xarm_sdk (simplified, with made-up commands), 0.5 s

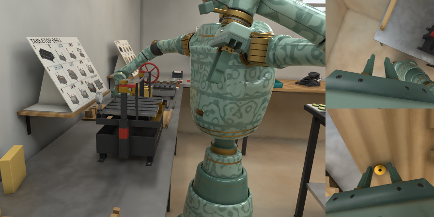R 325 -646 24, 0 0 -100, 83 -56 0, 43. L 400 431 391, 37 0 -93, -32 -94 -13, 28. Base. Camera 769 944 484, -41 -87 -27, -91 41 3
right.set_servo_cartesian([324.5, -646.5, 24.3, 179.8, -0.1, 56.3])
right.set_gripper_position(333)
left.set_servo_cartesian([400.1, 430.7, 391.3, -172.1, -20.4, -21.8])
left.set_gripper_position(215)
base.move(0.0, 0.0, 0.0)

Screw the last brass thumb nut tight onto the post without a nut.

right.set_servo_cartesian([324.6, -646.6, 25.0, 179.7, -0.1, 56.3])
right.set_gripper_position(0)
left.set_servo_cartesian([400.0, 430.7, 391.3, -172.1, -20.4, -21.8])
